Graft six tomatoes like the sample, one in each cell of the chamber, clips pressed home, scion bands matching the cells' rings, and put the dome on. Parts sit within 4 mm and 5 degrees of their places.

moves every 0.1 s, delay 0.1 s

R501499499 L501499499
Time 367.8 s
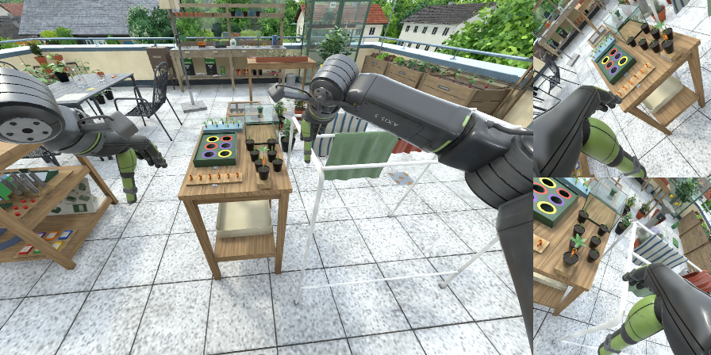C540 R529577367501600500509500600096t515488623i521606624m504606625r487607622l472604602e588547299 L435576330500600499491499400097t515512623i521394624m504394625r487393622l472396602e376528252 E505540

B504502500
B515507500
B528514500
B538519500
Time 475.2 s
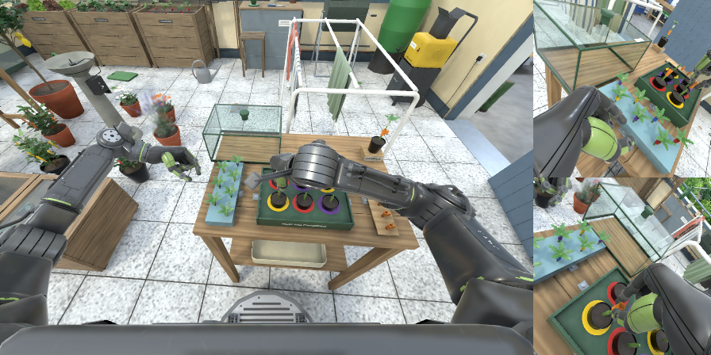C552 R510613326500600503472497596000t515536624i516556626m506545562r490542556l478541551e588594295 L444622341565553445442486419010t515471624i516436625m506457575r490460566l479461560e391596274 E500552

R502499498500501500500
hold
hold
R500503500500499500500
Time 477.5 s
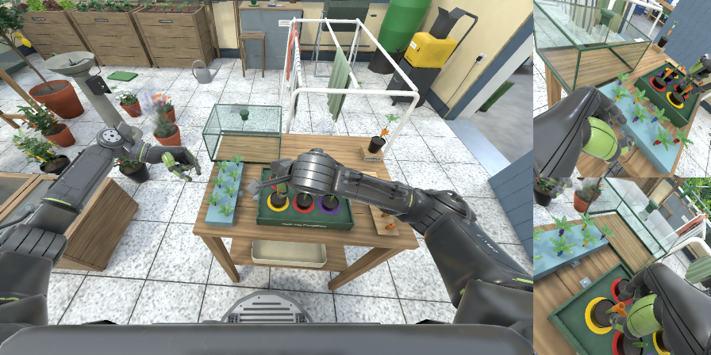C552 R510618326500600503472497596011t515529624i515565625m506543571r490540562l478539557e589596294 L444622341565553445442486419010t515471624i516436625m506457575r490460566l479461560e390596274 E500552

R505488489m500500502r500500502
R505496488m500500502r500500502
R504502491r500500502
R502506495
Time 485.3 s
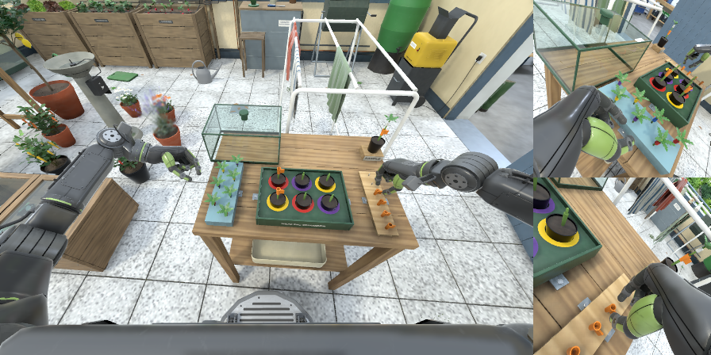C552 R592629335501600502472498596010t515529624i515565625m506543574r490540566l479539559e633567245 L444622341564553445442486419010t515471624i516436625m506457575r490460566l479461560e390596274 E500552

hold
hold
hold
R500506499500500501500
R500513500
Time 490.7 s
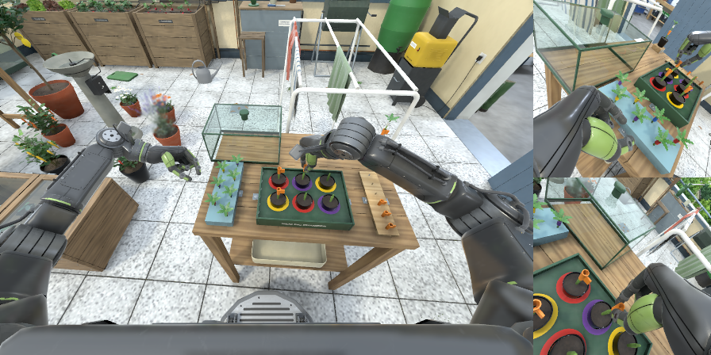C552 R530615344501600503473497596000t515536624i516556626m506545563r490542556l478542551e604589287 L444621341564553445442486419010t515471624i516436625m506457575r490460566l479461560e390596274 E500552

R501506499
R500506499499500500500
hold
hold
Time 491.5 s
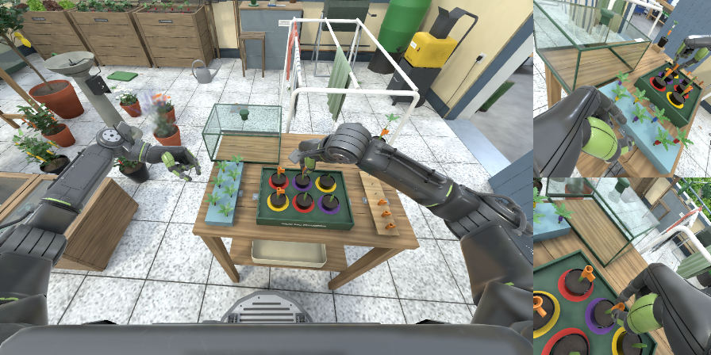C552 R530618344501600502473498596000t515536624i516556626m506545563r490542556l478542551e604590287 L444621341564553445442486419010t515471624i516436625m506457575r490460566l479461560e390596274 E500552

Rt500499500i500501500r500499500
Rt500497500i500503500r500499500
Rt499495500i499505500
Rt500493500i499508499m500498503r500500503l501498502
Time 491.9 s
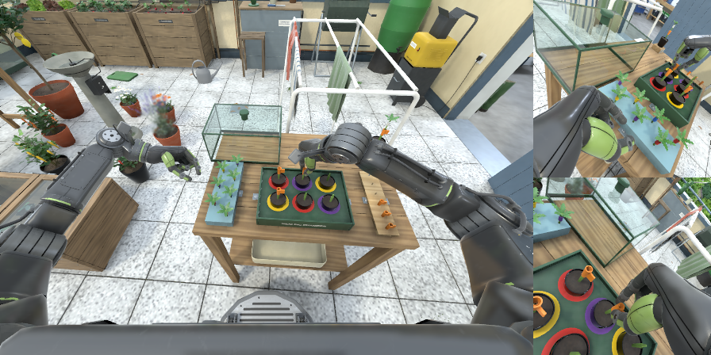C552 R530618344501600502473498596002t516534624i516558626m506545563r490541556l478542551e604590287 L444621341564553445442486419010t515471624i516436625m506457575r490460566l479461560e390596274 E500552

Rt500496500i499506499m500499507r500499504l501497503
Rt500499500m500499505r500499508l500498505
R501497499m500500503l500499504
R501490498i500499500m500500502
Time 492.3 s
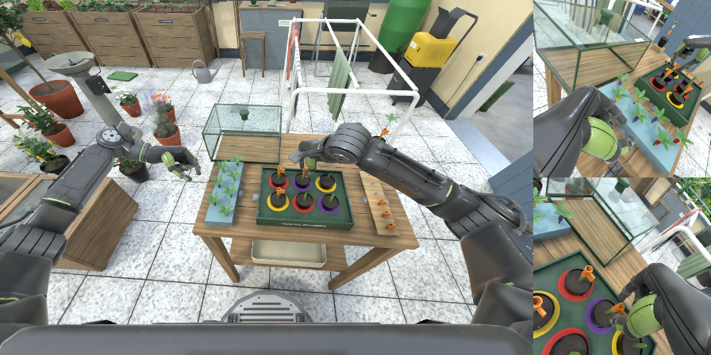C552 R530618344501600502473498596010t515529624i515565625m506543568r490540561l479539554e604590287 L444621341564553445442486419010t515471624i516436625m506457575r490460566l479461560e390596274 E500552

R501483497501500501500r500500502l501500502e502490504
R503485492m500500502r500500502
R506492487m500500502l501500502
R505500488m500500502l500500502
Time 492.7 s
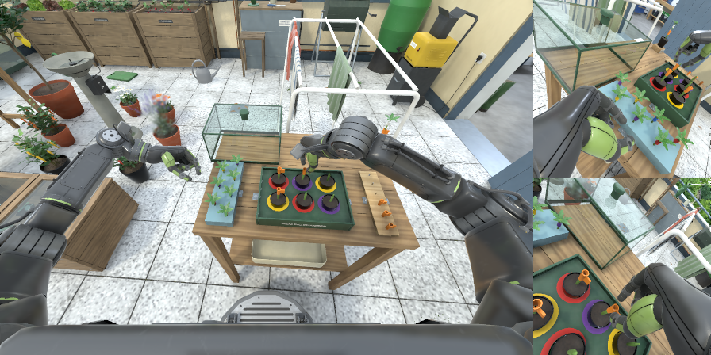C552 R531613343500600503473497596009t515529624i515565625m507543570r490540565l479539558e605587287 L444621341565553445442486419010t515471624i516436625m506457575r490460566l479461560e390596274 E500552

R503504493m500500502
R501507497m500500502
R500508498m500500502
R501510497
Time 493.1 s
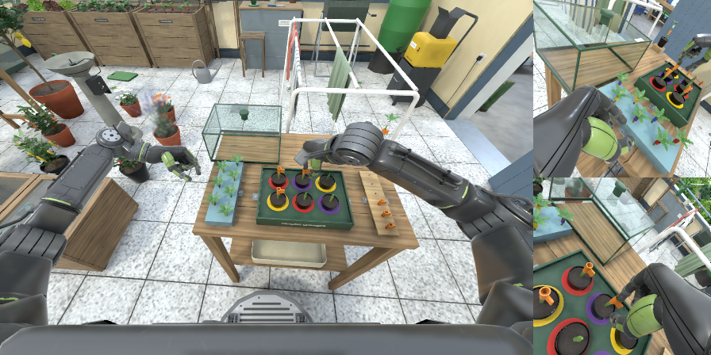C552 R532614340500600503473497596009t515529624i515564625m507543572r490540566l478539559e607588285 L444621341564553445443486419010t515471624i516436625m506457575r490460566l479461560e390596274 E500552

R501513497i500501501m500501502
R501512497
R501511497i500502501
R501503498i500503501
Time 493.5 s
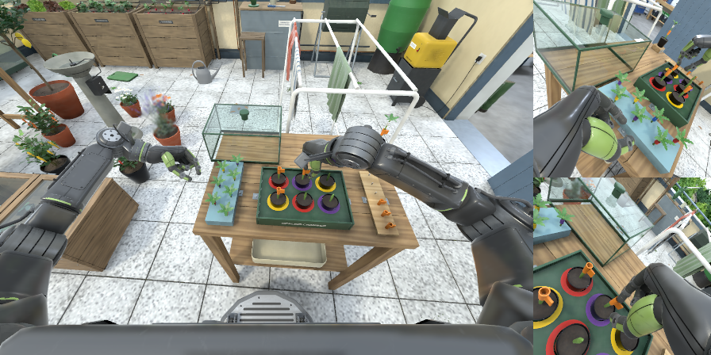C552 R532615341499600506473494596009t515529624i515562624m507543574r490540566l478539559e607589285 L444621342565553445442487419010t515471624i516436625m506457575r490460566l479461560e390596275 E500552

R500495500
R498493507i499503501
R496495512i499501501
R497503509i500499500
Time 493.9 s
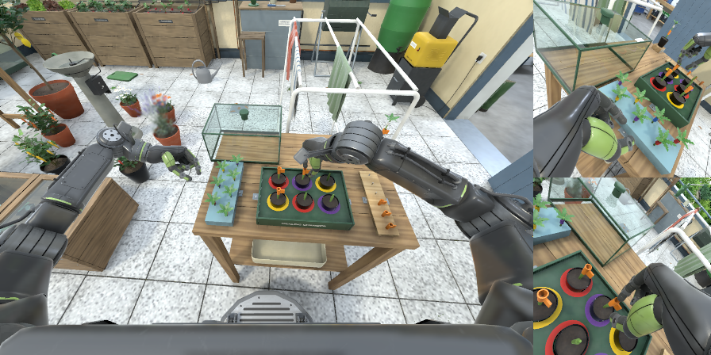C552 R532613341500600503473497596010t515529624i515565625m507544575r490540566l478539559e606588286 L444621341564553445442486419010t515471624i516436625m506457575r490460566l479461560e390596274 E500552

R499510504
R500512500
R501509500
R501505499
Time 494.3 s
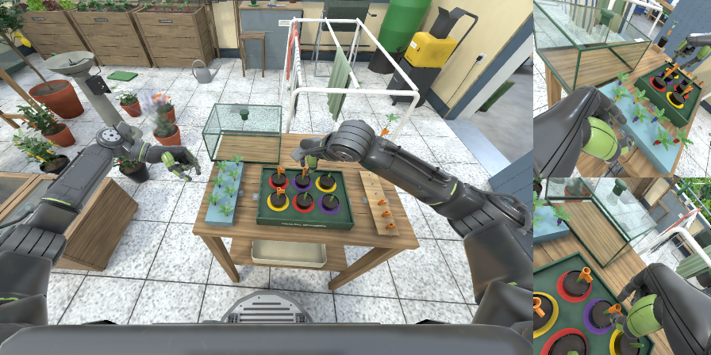C552 R531617344500600503472497596010t515529624i515564626m507544575r490540566l478539559e604589287 L444621341565553445442486419010t515471624i516436625m506457575r490460566l479461560e390596274 E500552

R501501499
hold
hold
Rt500504500i500495500
hold
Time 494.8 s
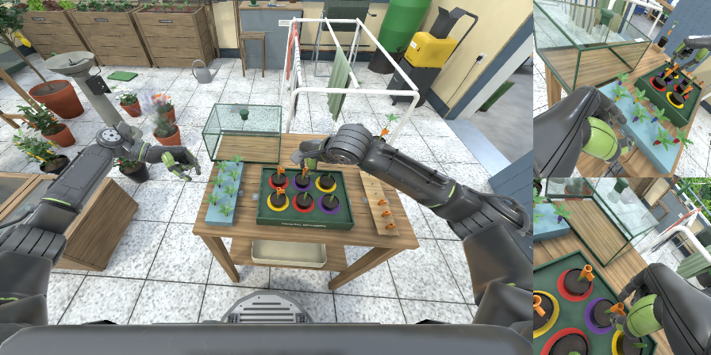C552 R531618344500600503473497596010t515529624i515564626m507544575r490540566l478539559e604590286 L444621341564553445442486419010t515471624i516436625m506457575r490460566l479461560e390596274 E500552

Rt500504500i501494500
Rt500504500i501494500
Rt500504500i501495500
Rt500504500i501494500
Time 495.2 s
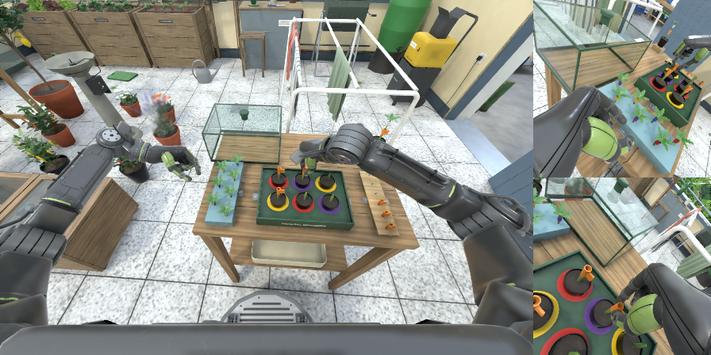C552 R531618344500600503473497596002t515534624i516558626m507544575r490540566l478539559e604590286 L444621341564553445442486419010t515471624i516436625m506457575r490460566l479461560e390596274 E500552

Rt500503499i500496498m500500499r500500499
Rt500508497i501491496m500500497r500500497l500501498
Rt501513495i502487494l501500497
Ri502488495m500500497r500500497l501501497
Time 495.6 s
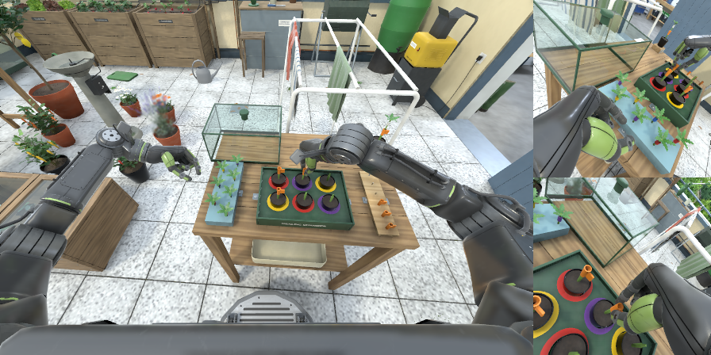C552 R531618344500600503473497596001t515534625i516556626m507544574r490540565l478539559e604590286 L444621341564553445442486419010t515471624i516436625m506457575r490460566l479461560e390596274 E500552

R501498499t502513496m500500497r500500497l501501497
R501495499i502488496m500500497r500500497
R500494499m500500497r500500497l500500498
Rm500500497r500500497l500500498
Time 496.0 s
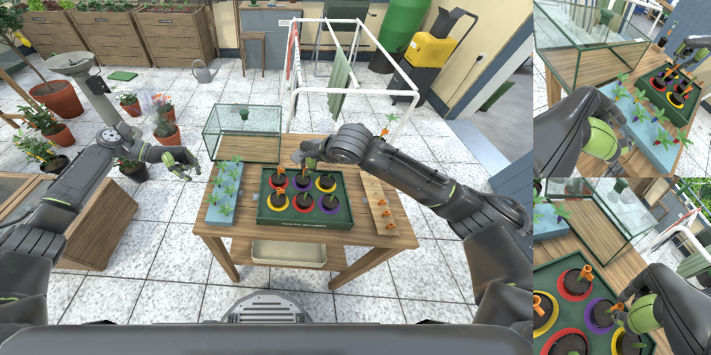C552 R531617344500600503473497596000t515535624i516555625m507544570r490540562l479540555e604590286 L444621341564553445442486419010t515471624i516436625m506457575r490460566l479461560e390596274 E500552

hold
R501499499m500500497r500501497l500501498
hold
Rm500500497l500501498
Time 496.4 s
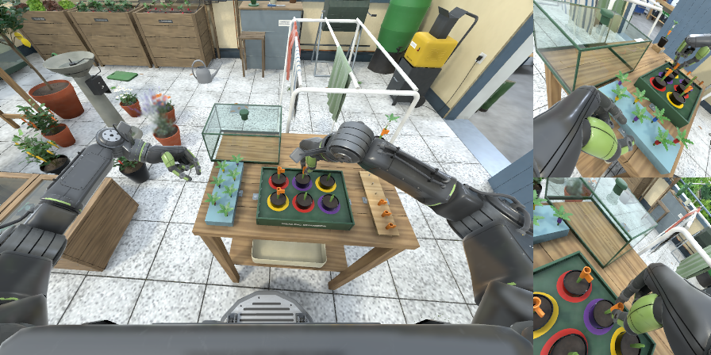C552 R531617344500600503473497596000t515535624i516556626m507544567r490540559l479540553e604589287 L444621341564553445442486419010t515471624i516436625m506457575r490460566l479461560e390596274 E500552

hold
Rm500501498r500501499l500501499
hold
hold
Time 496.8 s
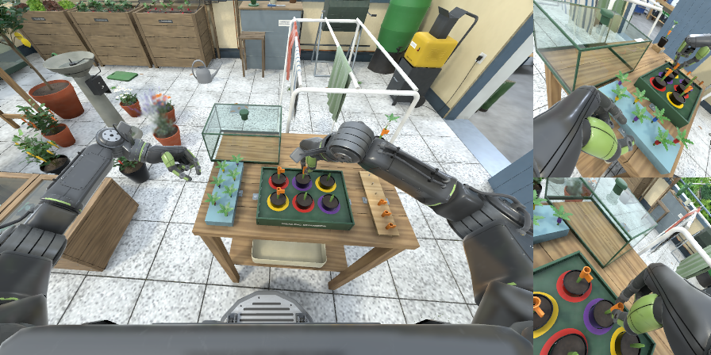C552 R531617344500600503473497596000t515535624i516556626m507544564r490541557l478542551e604589286 L444621341564553445442486419010t515471624i516436625m506457575r490460566l479461560e390596274 E500552

Rm500500499r499501499
R501500499
R501503498
R501505498
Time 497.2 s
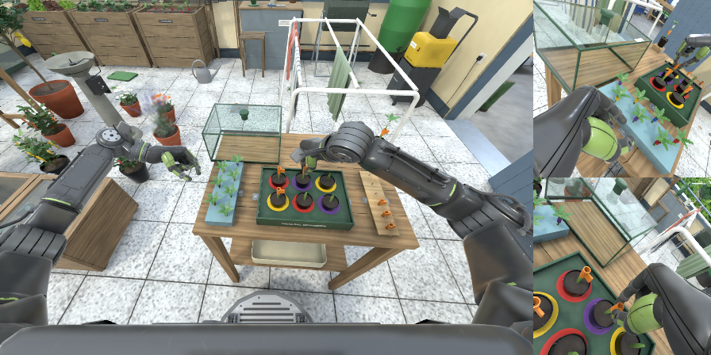C552 R531617344500600503473497596000t515535624i516556626m507545563r490542556l478542551e604589286 L444621341564553445442486419010t515471624i516436625m506457575r490460566l479461560e390596274 E500552

hold
hold
hold
Rt501507498i501493498
Rt500501500i500499500
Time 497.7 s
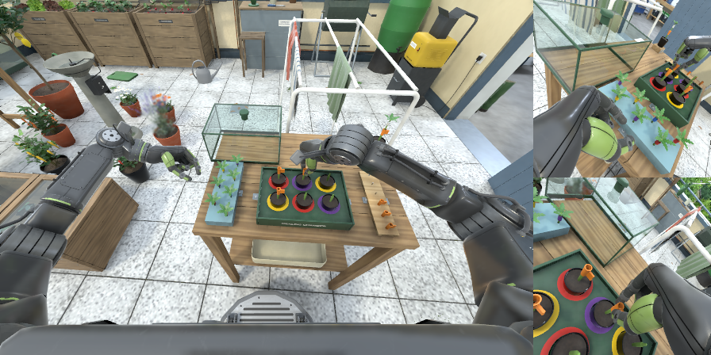C552 R531618344500600503473497596000t515535624i516556626m507545563r490542556l478542551e604590286 L444621341564553445442486419010t515471624i516436625m506457575r490460566l479461560e390596274 E500552

Rt500498500i500502500
R500500499t500496500i500504500
Rt500494500i499508500m500500502r500499502l500499501
Rt500494500i499508500m500499505r500499504l501498503
Rt500497500i499505499m500497506l501498506
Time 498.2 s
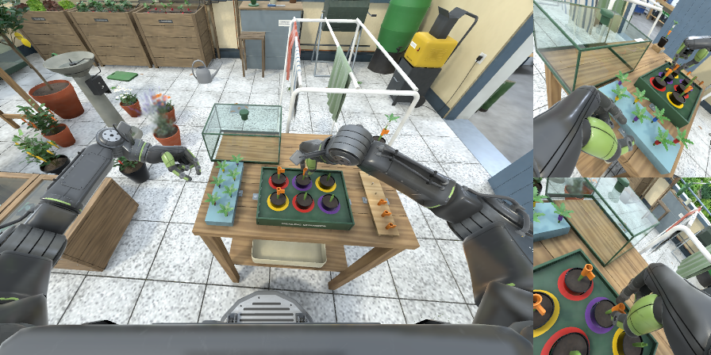C552 R531619344500600503473497596006t515531624i516560626m507545563r490542556l478542551e604590286 L444621341564553445442486419010t515471624i516436625m506457575r490460566l479461560e390596274 E500552

Rt501500500m499499507r500499506l500499503
R501494499
R502484499t500501500m499501504r500499505l500500502
R510481496m500500502r500500502
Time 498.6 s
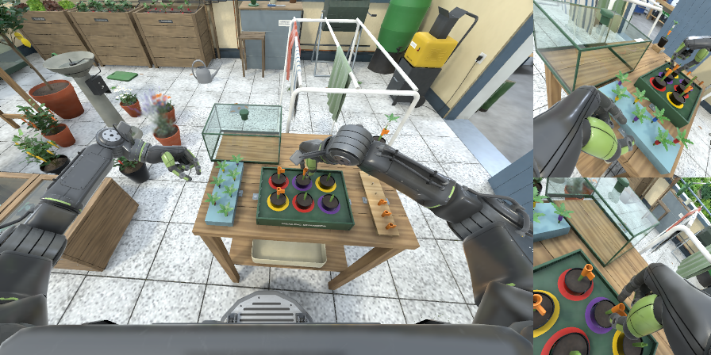C552 R531618344500600503473497596010t515529624i515565625m506543571r490541562l478540555e604590286 L444621341564553445442486419010t515471624i516436625m506457575r490460566l479461560e390596274 E500552

R527489491m500500502r500500502
R542498486m500500502l501500502
R548504484r500500501e538486461
R548507484e536482458
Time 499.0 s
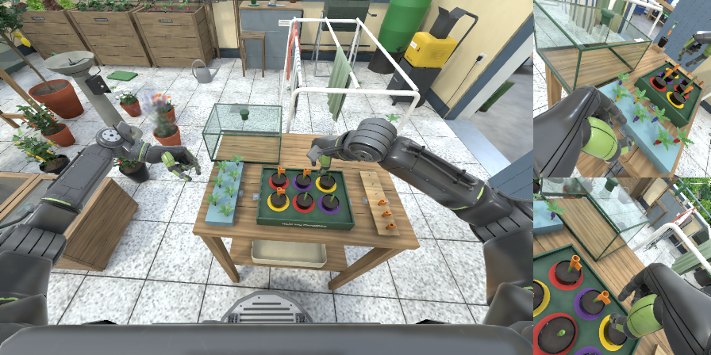C552 R541613341500600503473497596010t515529624i515565625m506543573r490540565l478540558e613586280 L444621341565553445442486419010t515471624i516436625m506457575r490460566l479461560e390596274 E500552

R548508485l500499501
R547508485
R547508485
R547507485
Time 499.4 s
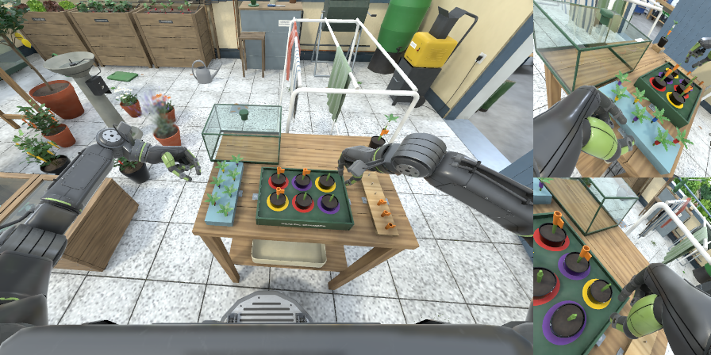C552 R561617335500600503473497596010t515529624i515565625m506543574r490540566l478539559e627578261 L444621341564553445443486419010t515471624i516436625m506457575r490460566l479461560e390596274 E500552

R547507484
R546509485
R544512486
R535515489
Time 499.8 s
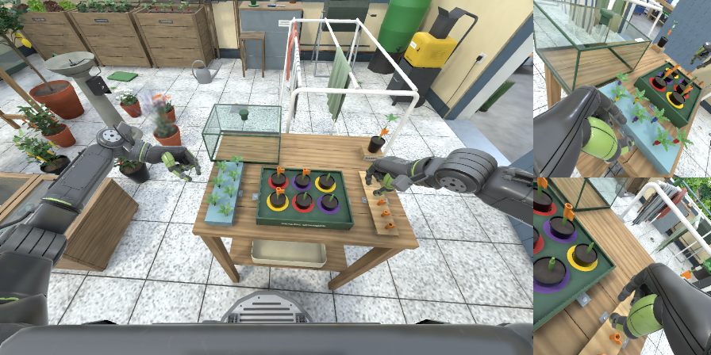C552 R581621329500600503472497596010t515529624i515565625m506543574r490540566l478539559e634564243 L444621341564553445443486419010t515471624i516436625m506457575r490460566l479461560e390596274 E500552

R520518493
R507515497
R501507499
R499501499
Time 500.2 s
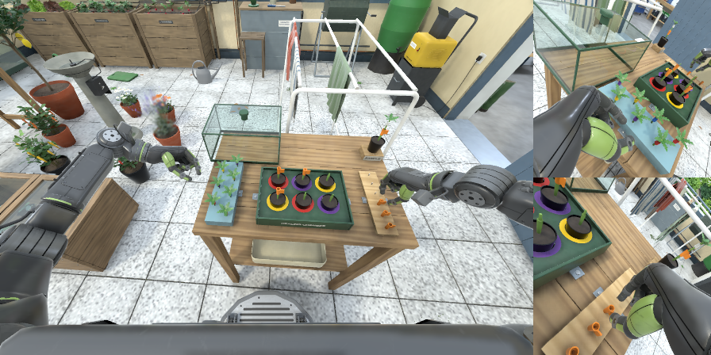C552 R591628326500600503472497596010t515529624i515565625m506543574r490540566l478539559e634558238 L444621341564553445442486419010t515471624i516436625m506457575r490460566l479461560e390596274 E500552

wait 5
R499499499
hold
hold
R499506500500500499500
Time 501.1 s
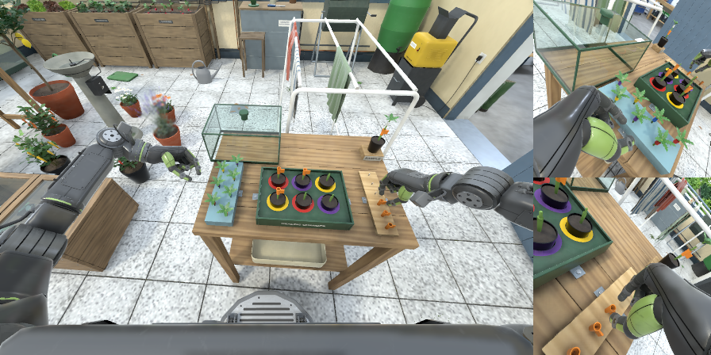C552 R591628325500600503472497596010t515529624i515565625m506543574r490540566l478539559e634558238 L444621341564553445443486419010t515471624i516436625m506457575r490460566l479461560e390596274 E500552

R498513501
R498515500
R500512499
R500507498
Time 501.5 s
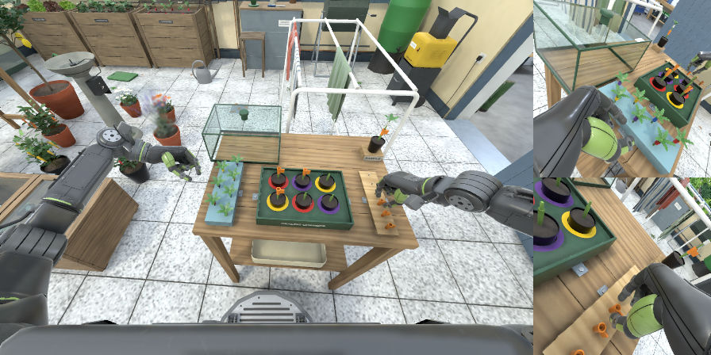C552 R591633326501600502472498596010t515529624i515565625m506543574r490540566l478539559e634561239 L444621341564553445443486419010t515471624i516436625m506457575r490460566l479461560e390596274 E500552

hold
hold
hold
Rt500504500i500497500
hold
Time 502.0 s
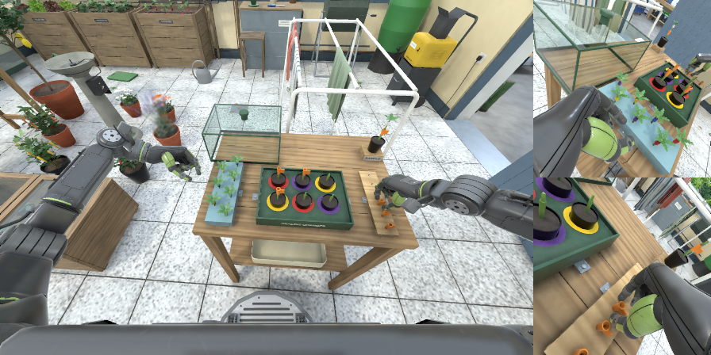C552 R591635326501600502472498596010t515529624i515565625m506543574r490540566l478539559e634561240 L444621341564553445442486419010t515471624i516436625m506457575r490460566l479461560e390596274 E500552

Rt500504500
Rt500504500i500497500
Rt500504500i500497500
Rt500504500i500497500
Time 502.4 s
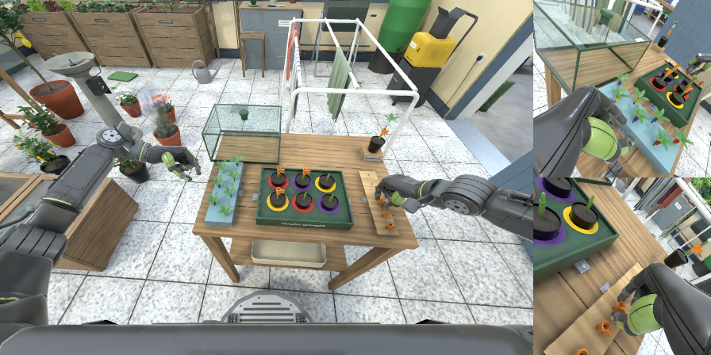C552 R591635326501600502472498596004t515534624i515562625m506543574r490540566l478539559e634561240 L444621341564553445443486419010t515471624i516436625m506457575r490460566l479461560e390596274 E500552

Rt500504500i500496500
Rt500504500
Rt500502499i500498499
Rt501506498i501494498m500500498r500500498l501500499
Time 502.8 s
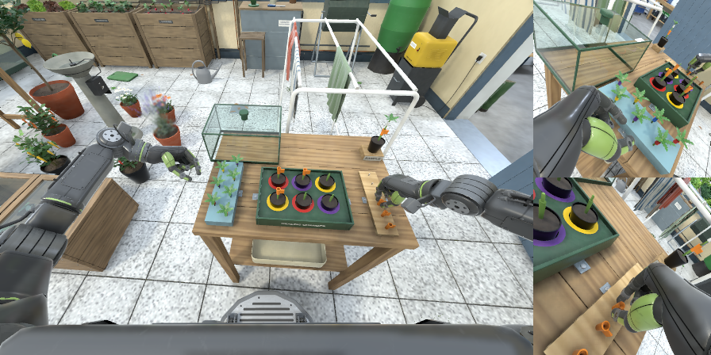C552 R591635326501600503472498596000t515537625i516560626m506543574r490540566l478539559e634561240 L444621341564553445443486419010t515471624i516436625m506457575r490460566l479461560e390596274 E500552

Rt501511496i502489496m500500497r500500497l501500497
Rt501512495
R499493500t501512496i502489497m500500497r500500497
R499482500i502489496m500500497r500500497l501501497
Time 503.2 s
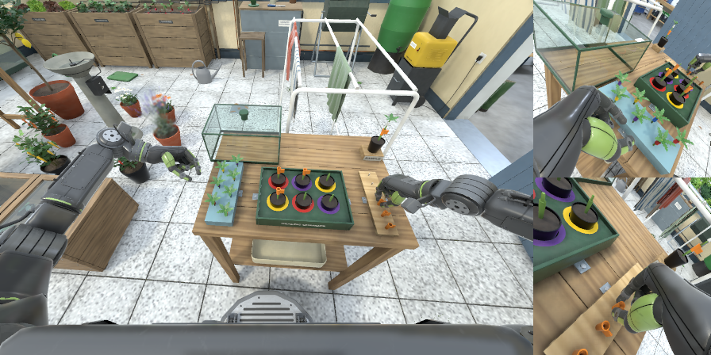C552 R591635326501600502472498596000t515538624i516559625m506543571r490540563l479539557e634561240 L444621341564553445443486419010t515471624i516436625m506457575r490460566l479461560e390596274 E500552

R497470499m500500497
R492463498m500500497r500500497
R480465499m500500497r500501497l500500498
R464475499
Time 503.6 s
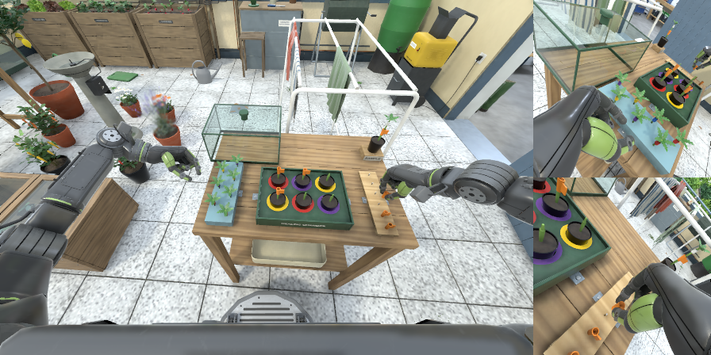C552 R588622326501600503473498596000t515538624i516558625m506544568r490540560l479540554e634558238 L444621341564553445442486419010t515471624i516436625m506457575r490460566l479461560e390596274 E500552

R452485499m500500497r500501497l500500498
R448489498
R446490498e487534540
R447491498t502512496m500501498r500501499l500501499
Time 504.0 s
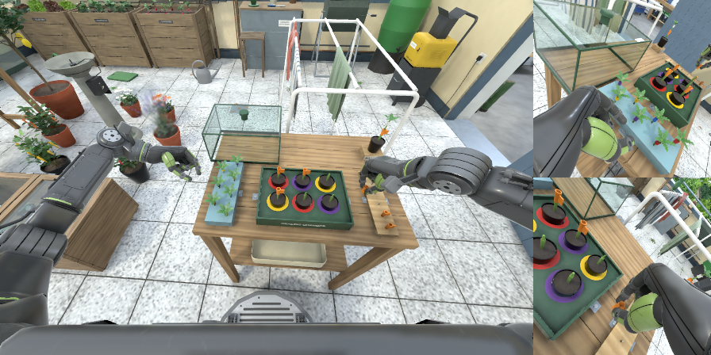C552 R568616326501600503473498596000t515538624i516558625m506544565r490541557l479540552e632568247 L444622341564553445442486419010t515471624i516436625m506457575r490460566l479461560e390596274 E500552

R447491498
R447491498499500500500
R447491498r499501499l500501500
R448491498
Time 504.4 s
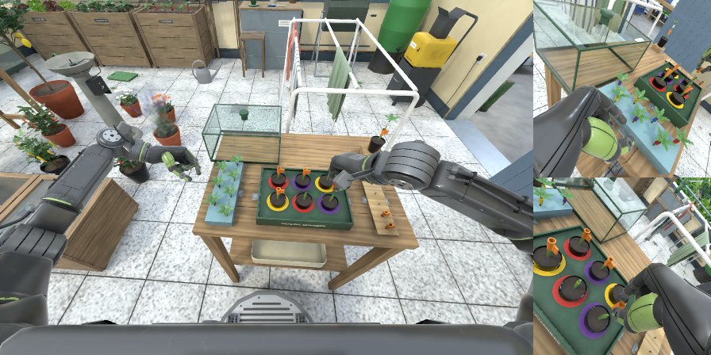C552 R545612325500600502473498596000t515538624i516558625m506545563r490542556l478541551e622582268 L444621341564553445442486419010t515471624i516436625m506457575r490460566l479461560e390596274 E500552

R457496498
R472505498
R486509498
hold
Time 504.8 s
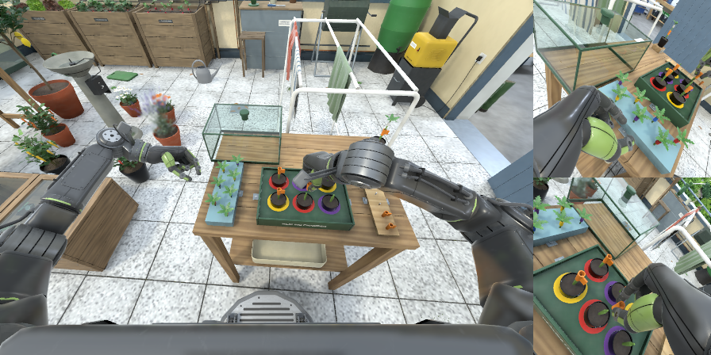C552 R530612325501600502473498596000t515538624i516558625m506545563r489542556l478542551e608589283 L444622341565553445442486419010t515471624i516436625m506457575r490460566l479461560e391596274 E500552

hold
hold
hold
hold
hold
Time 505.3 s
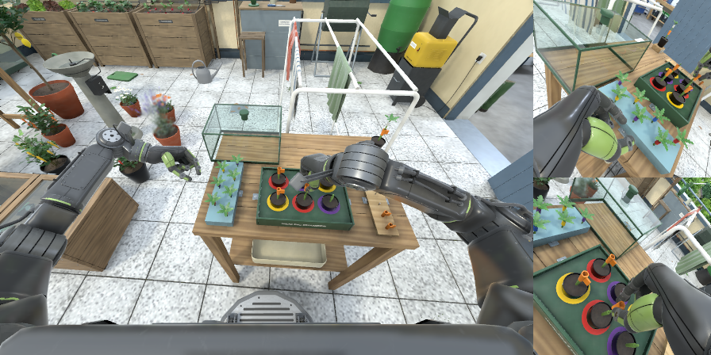C552 R529613325501600502473498596000t515538624i516558625m506545563r489542556l478542551e606591284 L444622341564553445442486419010t515471624i516436625m506457575r490460566l479461560e390596274 E500552

R502500499
hold
R501499499
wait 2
R501502498501500501500
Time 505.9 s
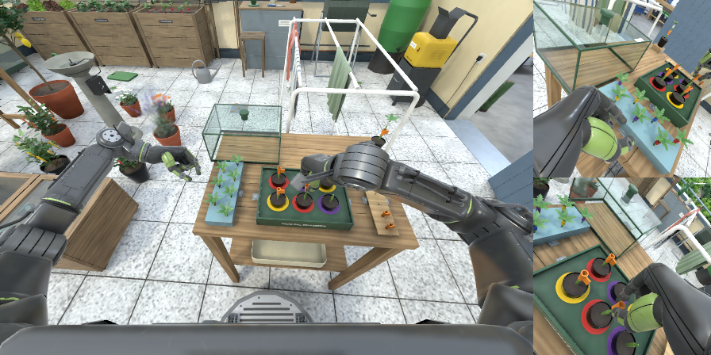C552 R529613325501600502473498596000t515538624i516558625m506545563r489542556l478542551e607591284 L444621341564553445442486419010t515471624i516436625m506457575r490460566l479461560e390596274 E500552

R501505497
R501506497
R501506498
R501506499
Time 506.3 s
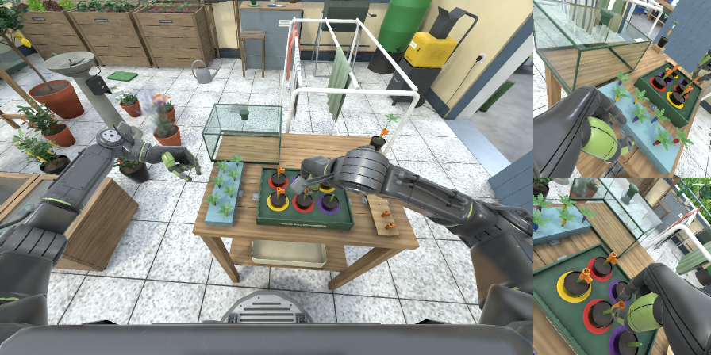C552 R529615324500600503473497596000t515538624i516558625m506545563r489542556l478542551e607592282 L444621341564553445442486419010t515471624i516436625m506457575r490460566l479461560e390596274 E500552

R501505499
R501503499
hold
hold
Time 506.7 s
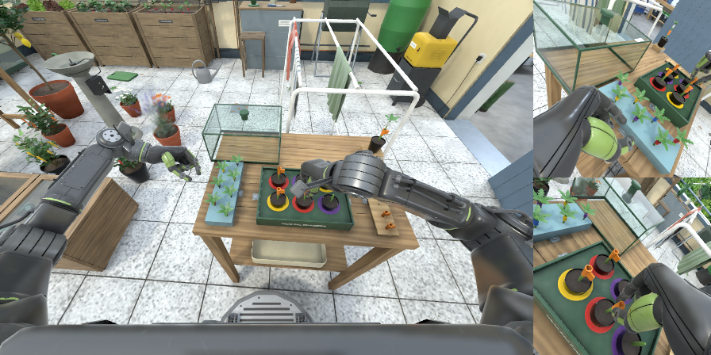C552 R529618324500600503473497596000t515538624i516558625m506545563r489542556l478542551e608592281 L444621341564553445442486419010t515471624i516436625m506457575r490460566l479461560e390596274 E500552

hold
Rt501506498i500495498
Rt500501500i500499500
Rt500498500i500502500
